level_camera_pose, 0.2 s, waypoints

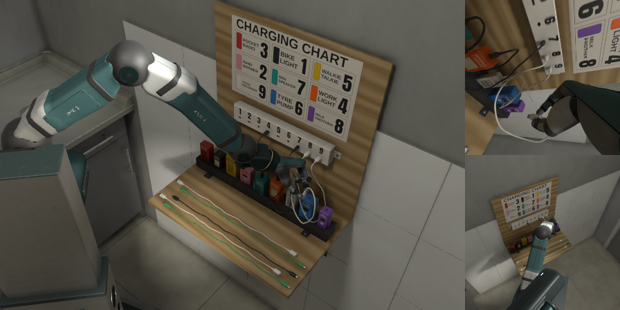R 195 946 887, 43 82 -39, 78 -13 61, 2, tips 15 34 124, 16 56 126, 7 45 63. Base. Camera 1989, 0 67 74, 100 0 0
R549736472543582461578487561002t500500500i500500500m500500500 B500500500

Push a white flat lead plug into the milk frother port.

R565742475556571456570489571000t501511497i502489496
